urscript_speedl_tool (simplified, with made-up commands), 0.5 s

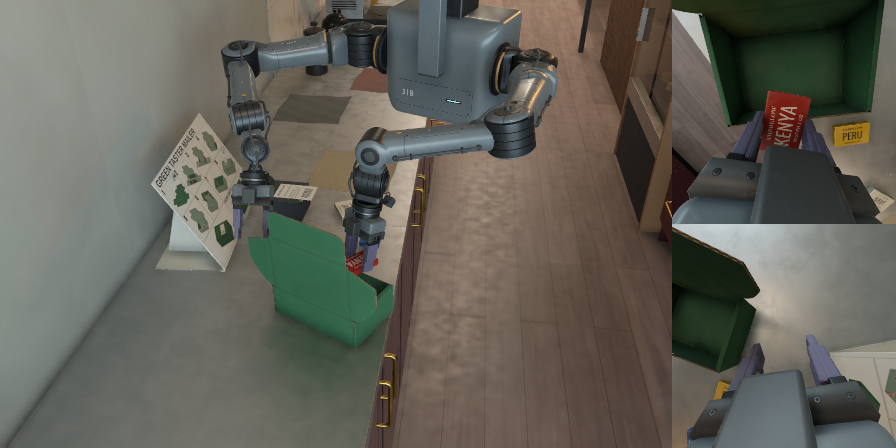R -244 918 1360, -7 86 -50, -99 0 14, 61. L 16 944 1276, -16 98 -13, -62 0 79, 54. Base. Camera 1063, -2 55 84, 100 4 0

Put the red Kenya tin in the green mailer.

right: speedl(in_tool([0.000, 0.000, 0.000, 0.00, 0.00, 0.00]), a=5)
right: rq_move(89)
left: speedl(in_tool([0.153, -0.103, 0.038, 0.11, 0.00, -0.52]), a=5)
left: rq_move(136)
set_base([0.000, 0.000, 0.000])
